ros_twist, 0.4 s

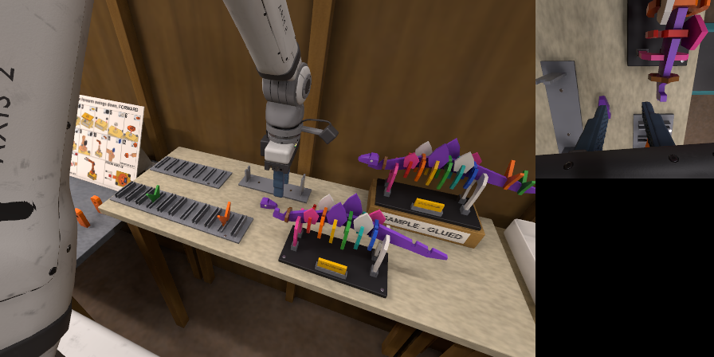R 532 -45 113, -1 0 -100, -100 -8 1, 40. Base. Camera 109 -178 471, 74 29 -61, 37 -93 1

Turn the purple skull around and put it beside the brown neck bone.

twist: {linear: {x: 0.086, y: 0.117, z: -0.129}, angular: {x: 0.00, y: 0.00, z: 0.10}}
gripper: {position: 0.040}
cmd_vel: {linear: {x: 0.000, y: 0.000}, angular: {z: 0.000}}
